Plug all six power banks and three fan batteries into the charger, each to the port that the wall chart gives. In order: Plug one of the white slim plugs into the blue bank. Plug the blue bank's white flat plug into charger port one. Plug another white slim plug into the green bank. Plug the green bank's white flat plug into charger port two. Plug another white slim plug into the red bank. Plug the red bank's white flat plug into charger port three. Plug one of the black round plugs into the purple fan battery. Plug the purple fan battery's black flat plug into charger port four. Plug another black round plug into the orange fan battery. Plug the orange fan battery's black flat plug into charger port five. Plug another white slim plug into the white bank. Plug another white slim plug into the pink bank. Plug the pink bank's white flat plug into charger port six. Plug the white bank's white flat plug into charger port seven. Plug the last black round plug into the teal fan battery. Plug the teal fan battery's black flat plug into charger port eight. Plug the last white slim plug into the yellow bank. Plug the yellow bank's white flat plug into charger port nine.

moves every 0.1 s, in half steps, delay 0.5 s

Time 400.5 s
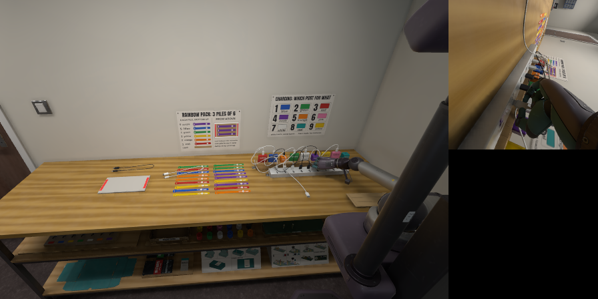C532 R648694518492550586400501490005t518533607i518560608m506545563r490543556l478542551e710656396

R500506500501500510500e500500500
R502510500499500516500
R502514500500500518500
R502516498499500516500
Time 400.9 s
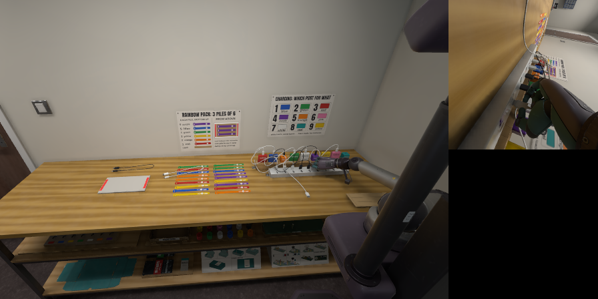C532 R648694518492550586400501490005t518533607i518559608m506545563r490543556l478542551e711653397

R502520500499500512500
R500522500e494518497
R500524500
R500524500
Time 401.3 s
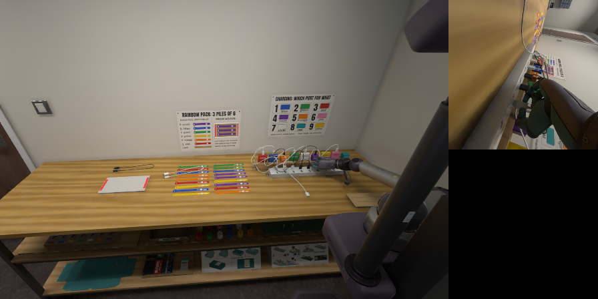C532 R648694518489550586401495490005t517533606i518559608m506545563r490543556l478542551e712650398

R500520500
R502514500500500496500t504519489
R500504500501500488500
R500494498501500482500
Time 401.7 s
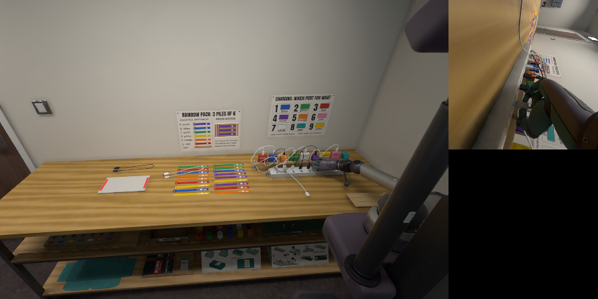C532 R648695518486549586401489490005t516533606i518560608m506545563r490543556l478542551e710655396

hold
hold
R500494498502500496500
hold
